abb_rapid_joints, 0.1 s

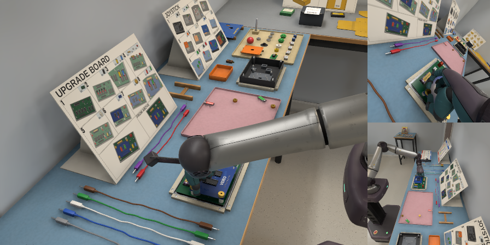R joints -71 53 -52 77 4 72 101, 519 255 30, 0 0 -100, 31 -95 0, 1, tips 11 35 106, 23 58 109, 6 45 69, -9 41 62, -22 40 56. Torso joints 596. Base. Camera 275 859 693, 33 -75 -57, -92 -39 -3
MoveAbsJ [-70.9,53.5,-52.2,77.1,3.8,72.3,100.9], vmax, fine, tool0;
g_MoveTo 1.1;
Set_thumb [10.5,35.1,106.3];
Set_index [23.2,57.8,109.2];
Set_middle [6.1,44.7,68.9];
Set_ring [-9.5,41.2,62.1];
Set_little [-21.7,40.3,55.7];
Set_torso [596.4];
Set_base [0.0,0.0,0.0];

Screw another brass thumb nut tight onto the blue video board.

MoveAbsJ [-70.9,53.6,-52.2,77.0,3.9,72.4,101.0], vmax, fine, tool0;
g_MoveTo 0.0;
Set_thumb [19.0,42.1,102.4];
Set_index [20.8,50.1,104.1];
Set_middle [6.1,44.7,68.6];
Set_ring [-9.5,41.2,61.9];
Set_little [-21.4,40.3,54.9];
